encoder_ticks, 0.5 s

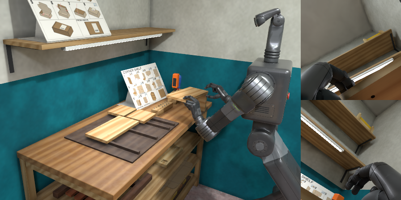R joints 47 77 -111 124 -80 -98 134, 372 -357 169, 96 -13 -24, 23 -7 97, 38, tips 15 20 125, 23 73 125, 6 73 126, -10 40 66, -21 39 59. L joints 39 -10 -94 52 -103 -91 126, 455 -169 147, 95 -22 20, 20 -4 -98, 11, tips 15 -35 123, 23 -62 124, 6 -60 125, -10 -43 56, -22 -42 51. Torso joints 314. Base. Camera -77 1287 689, 45 -83 -34, -88 -48 3
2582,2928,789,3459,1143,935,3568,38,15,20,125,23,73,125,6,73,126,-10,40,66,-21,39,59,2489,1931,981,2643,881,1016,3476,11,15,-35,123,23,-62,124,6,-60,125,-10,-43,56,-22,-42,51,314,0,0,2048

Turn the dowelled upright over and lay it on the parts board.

2473,2808,857,3263,1014,809,3617,38,15,20,125,24,73,126,6,73,126,-10,40,67,-21,39,60,2489,1930,982,2642,881,1014,3478,0,19,-58,114,23,-59,123,5,-41,115,-10,-43,56,-21,-42,51,314,0,0,2048
